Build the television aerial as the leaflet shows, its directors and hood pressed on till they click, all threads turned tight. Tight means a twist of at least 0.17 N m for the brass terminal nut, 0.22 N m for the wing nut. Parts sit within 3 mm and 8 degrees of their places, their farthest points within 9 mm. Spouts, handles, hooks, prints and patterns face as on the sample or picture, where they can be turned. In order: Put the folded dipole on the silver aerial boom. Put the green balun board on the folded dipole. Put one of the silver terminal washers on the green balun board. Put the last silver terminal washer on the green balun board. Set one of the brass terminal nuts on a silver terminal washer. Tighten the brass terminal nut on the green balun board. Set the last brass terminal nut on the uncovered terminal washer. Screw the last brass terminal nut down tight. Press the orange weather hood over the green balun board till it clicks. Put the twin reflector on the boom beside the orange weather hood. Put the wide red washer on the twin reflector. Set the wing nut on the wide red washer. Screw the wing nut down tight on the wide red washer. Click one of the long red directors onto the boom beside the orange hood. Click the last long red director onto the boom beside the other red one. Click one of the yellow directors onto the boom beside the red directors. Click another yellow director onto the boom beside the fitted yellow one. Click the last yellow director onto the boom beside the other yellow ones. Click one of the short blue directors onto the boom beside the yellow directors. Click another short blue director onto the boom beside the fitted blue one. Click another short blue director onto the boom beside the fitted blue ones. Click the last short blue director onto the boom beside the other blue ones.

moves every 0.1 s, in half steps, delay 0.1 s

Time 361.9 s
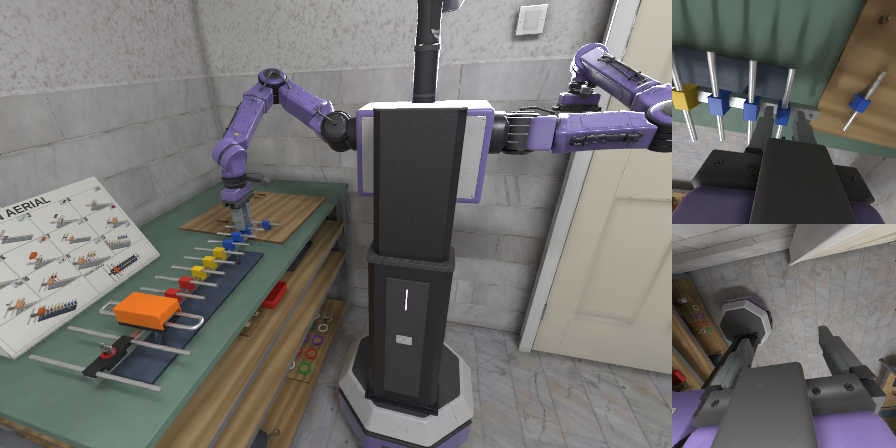C527 R684566512500600500596500472094e685543434 L425609467500600500526500597030e449516539

L521502610501506498500
L524544631501508498500e583480559
L524570636499510497500
L524580627498510499500
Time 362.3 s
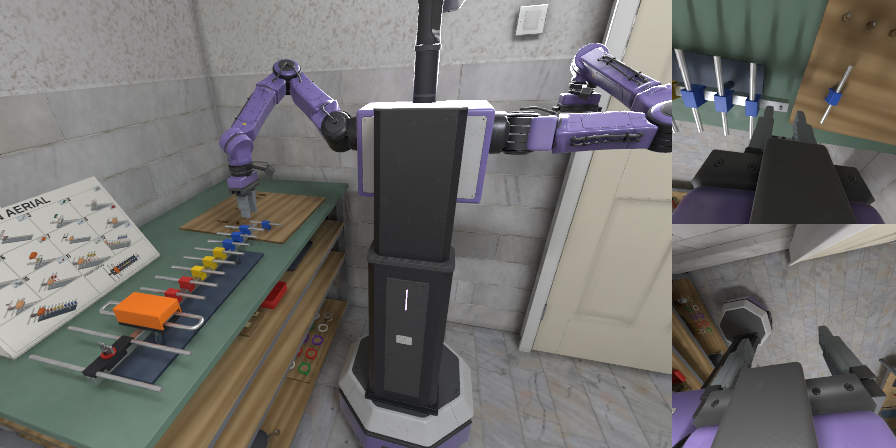C527 R684566512500600500596500472094e685543434 L428606481500600500528500596030e461510547

L522576611500508500500
L518560587502506501500
L513542565
L507524538
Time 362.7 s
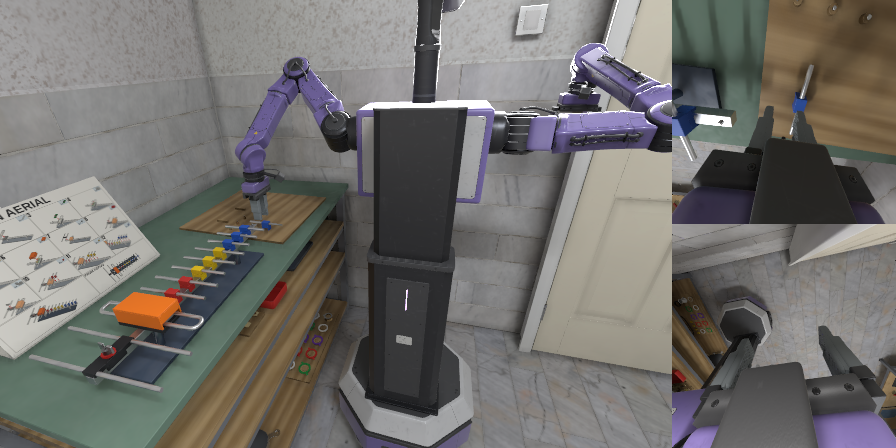C527 R684566512500600500596500472094e685543434 L431618500500600499532501595030e469509553

hold
hold
hold
hold
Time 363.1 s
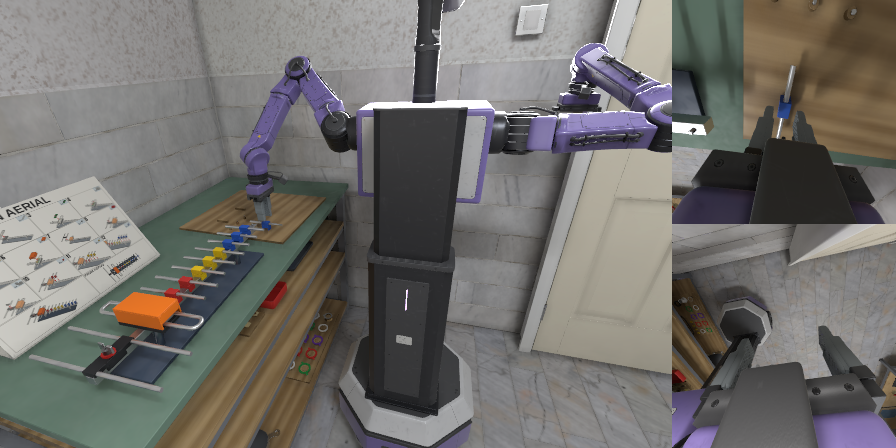C527 R684566512500600500596500472094e685543434 L432621505500600500533500594030e470509553

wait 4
L500510500
L500520500498502499500
L499528502
L499532502e478518499
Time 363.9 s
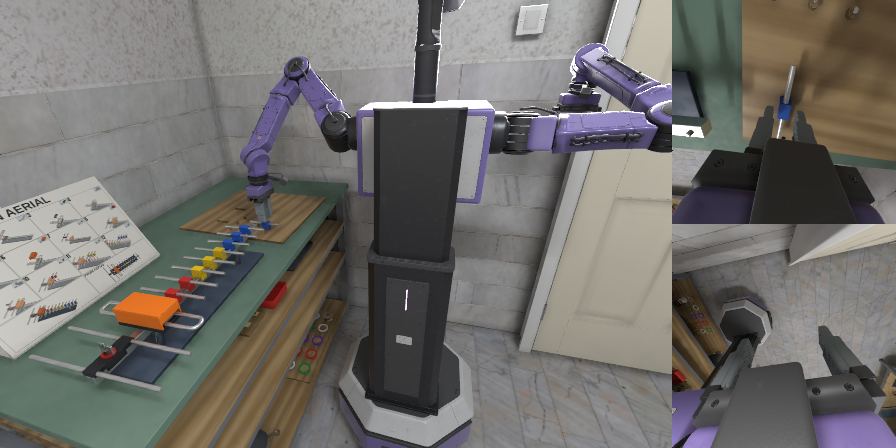C527 R684566512500600500596500472094e685543434 L432623505500600500533500594030e469509553

L500530500500500500500e478518499
L500526500
L500518500
L500512500
